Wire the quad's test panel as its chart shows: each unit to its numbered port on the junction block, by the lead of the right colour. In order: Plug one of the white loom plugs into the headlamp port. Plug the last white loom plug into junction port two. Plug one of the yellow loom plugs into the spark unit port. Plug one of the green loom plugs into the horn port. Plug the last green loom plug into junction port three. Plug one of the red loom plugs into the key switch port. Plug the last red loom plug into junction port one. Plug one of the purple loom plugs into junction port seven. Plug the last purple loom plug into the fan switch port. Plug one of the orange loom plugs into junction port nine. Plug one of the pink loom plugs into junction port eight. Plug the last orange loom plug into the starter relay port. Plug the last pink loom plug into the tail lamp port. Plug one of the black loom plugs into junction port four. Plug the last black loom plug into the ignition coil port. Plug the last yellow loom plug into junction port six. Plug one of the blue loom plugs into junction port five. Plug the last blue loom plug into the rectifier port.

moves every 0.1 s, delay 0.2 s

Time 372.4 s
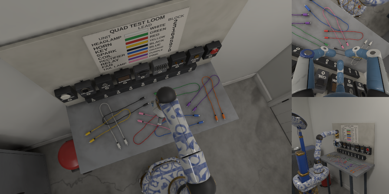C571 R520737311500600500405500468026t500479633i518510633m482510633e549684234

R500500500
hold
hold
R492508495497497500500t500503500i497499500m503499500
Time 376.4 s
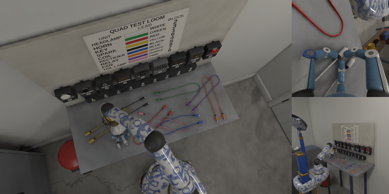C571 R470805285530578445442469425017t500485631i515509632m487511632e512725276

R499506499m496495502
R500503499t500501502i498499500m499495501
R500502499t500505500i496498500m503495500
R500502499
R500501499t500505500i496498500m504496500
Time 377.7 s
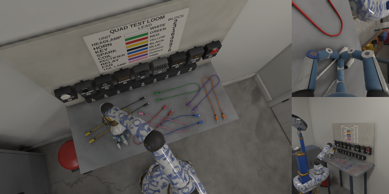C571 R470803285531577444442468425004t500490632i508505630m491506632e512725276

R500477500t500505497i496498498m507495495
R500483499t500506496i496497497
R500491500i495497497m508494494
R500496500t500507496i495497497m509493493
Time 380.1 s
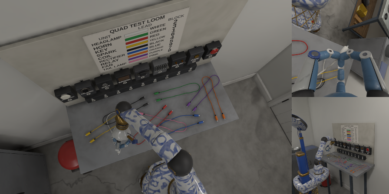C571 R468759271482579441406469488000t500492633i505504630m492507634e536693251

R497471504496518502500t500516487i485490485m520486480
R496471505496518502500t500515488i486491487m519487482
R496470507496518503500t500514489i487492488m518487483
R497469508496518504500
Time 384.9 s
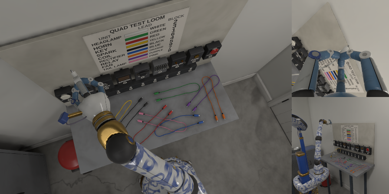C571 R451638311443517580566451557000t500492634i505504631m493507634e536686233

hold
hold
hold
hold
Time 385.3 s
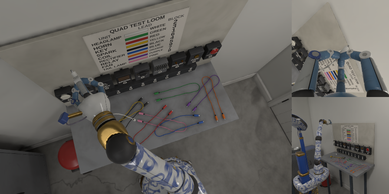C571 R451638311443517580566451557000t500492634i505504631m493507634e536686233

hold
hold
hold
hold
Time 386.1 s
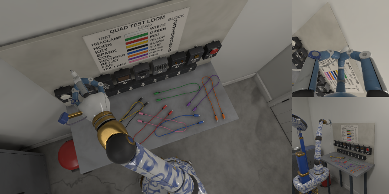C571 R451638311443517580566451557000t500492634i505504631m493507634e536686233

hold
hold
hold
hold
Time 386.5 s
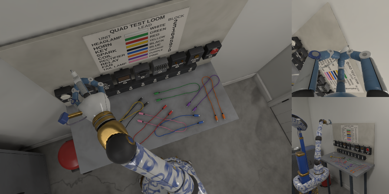C571 R451638311443517580566451557000t500492634i505504631m493507634e536686233

hold
hold
hold
hold
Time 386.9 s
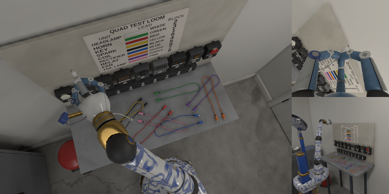C571 R451638311443517580566451557000t500492634i505504631m493507634e536686233

hold
hold
hold
hold
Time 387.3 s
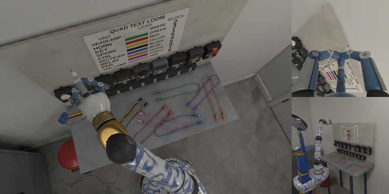C571 R451638311443517580566451557000t500492634i505504631m493507634e536686233

hold
hold
hold
hold
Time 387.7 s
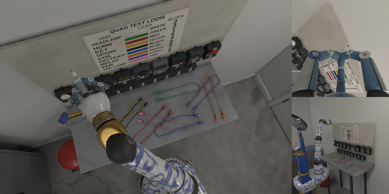C571 R451638311443517580566451557000t500492634i505504631m493507634e536686233

hold
hold
hold
hold
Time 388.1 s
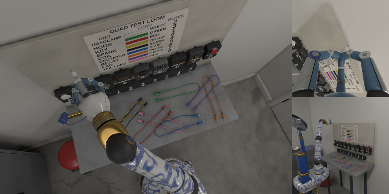C571 R451638311443517580566451557000t500492634i505504631m493507634e536686233

hold
hold
hold
hold
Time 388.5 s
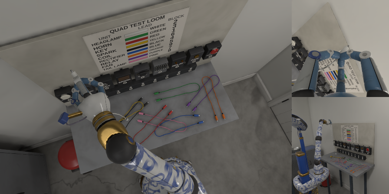C571 R451638311443517580566451557000t500492634i505504631m493507634e536686233

hold
hold
hold
hold
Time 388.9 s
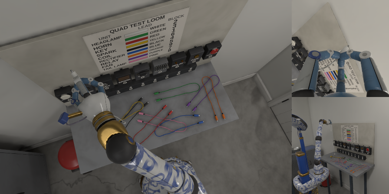C571 R451638311443517580566451557000t500492634i505504631m493507634e536686233

hold
hold
hold
hold
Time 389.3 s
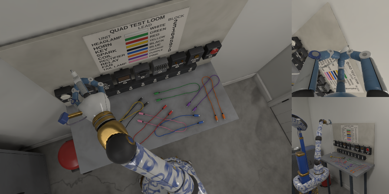C571 R451638311443517580566451557000t500492634i505504631m493507634e536686233

hold
hold
hold
hold
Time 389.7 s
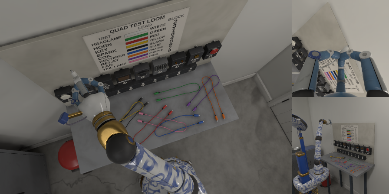C571 R451638311443517580566451557000t500492634i505504631m493507634e536686233

hold
hold
hold
hold
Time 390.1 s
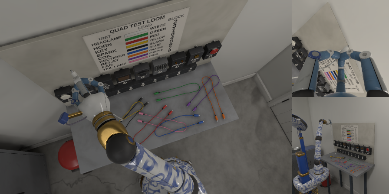C571 R451638311443517580566451557000t500492634i505504631m493507634e536686233

hold
hold
hold
hold
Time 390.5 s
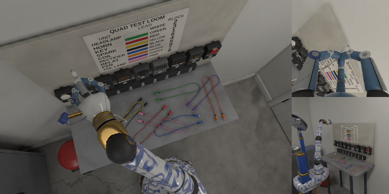C571 R451638311443517580566451557000t500492634i505504631m493507634e536686233

hold
hold
hold
hold
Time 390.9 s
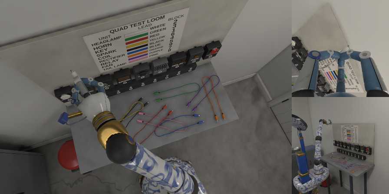C571 R451638311443517580566451557000t500492634i505504631m493507634e536686233

hold
hold
hold
hold
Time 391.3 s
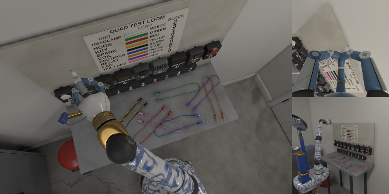C571 R451638311443517580566451557000t500492634i505504631m493507634e536686233

hold
hold
hold
hold
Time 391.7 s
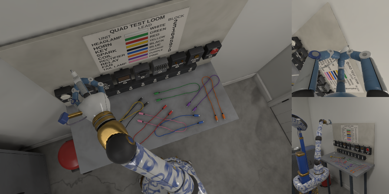C571 R451638311443517580566451557000t500492634i505504631m493507634e536686233

hold
hold
hold
hold
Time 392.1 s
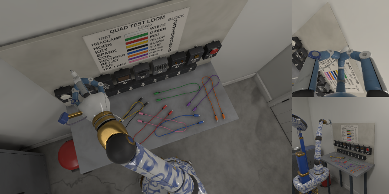C571 R451638311443517580566451557000t500492634i505504631m493507634e536686233

hold
hold
hold
hold
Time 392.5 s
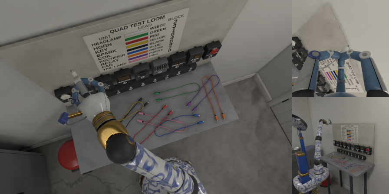C571 R451638311443517580566451557000t500492634i505504631m493507634e536686233

hold
hold
hold
hold
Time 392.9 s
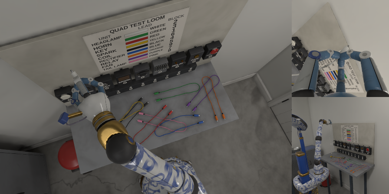C571 R451638311443517580566451557000t500492634i505504631m493507634e536686233

hold
hold
hold
hold
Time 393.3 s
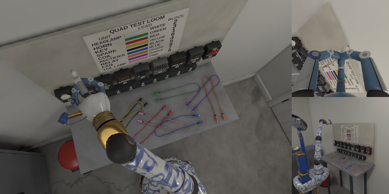C571 R451638311443517580566451557000t500492634i505504631m493507634e536686233

hold
hold
hold
hold
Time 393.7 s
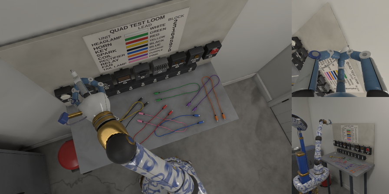C571 R451638311443517580566451557000t500492634i505504631m493507634e536686233

hold
hold
hold
hold
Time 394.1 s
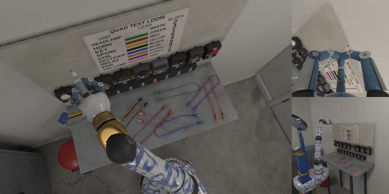C571 R451638311443517580566451557000t500492634i505504631m493507634e536686233

hold
hold
hold
hold
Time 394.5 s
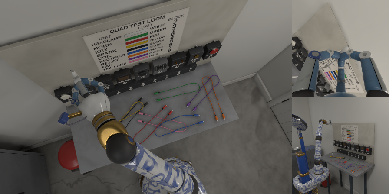C571 R451638311443517580566451557000t500492634i505504631m493507634e536686233

hold
hold
hold
hold
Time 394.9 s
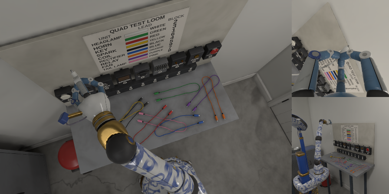C571 R451638311443517580566451557000t500492634i505504631m493507634e536686233

hold
hold
hold
hold
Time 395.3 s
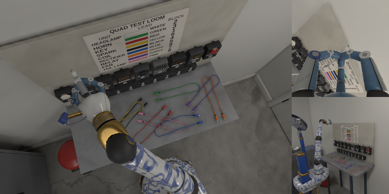C571 R451638311443517580566451557000t500492634i505504631m493507634e536686233

hold
hold
hold
hold
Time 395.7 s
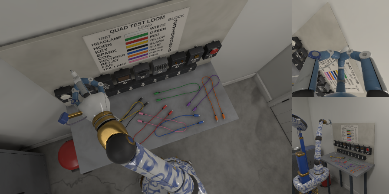C571 R451638311443517580566451557000t500492634i505504631m493507634e536686233

hold
hold
hold
hold
